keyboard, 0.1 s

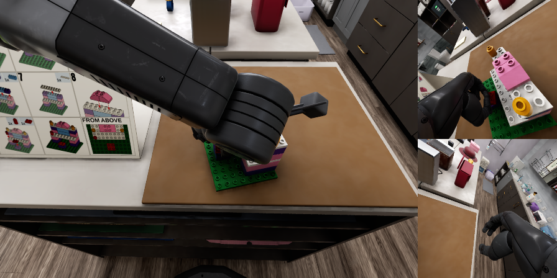R 298 74 302, 0 100 0, 38 0 93, 27, tips 15 25 125, 24 67 125, 6 68 126, -10 40 66, -22 39 59. L 22 344 241, 0 100 0, 30 0 -95, 0, tips 17 -40 106, 19 -50 107, 7 -45 63, -10 -41 57, -22 -41 51. Base. Head 2 42. Camera 388, -1 80 60, 100 1 0

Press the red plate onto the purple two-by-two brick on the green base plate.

L> s1 q3 ring 0 -2 -1
